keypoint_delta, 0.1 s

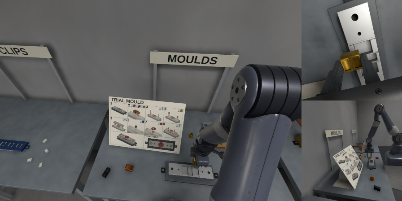R 227 713 303, 1 100 -1, -10 -1 -99, 33. Base. Camera 796, 0 69 72, 100 0 0

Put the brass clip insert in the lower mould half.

R500499499496500467503500533 B472492499
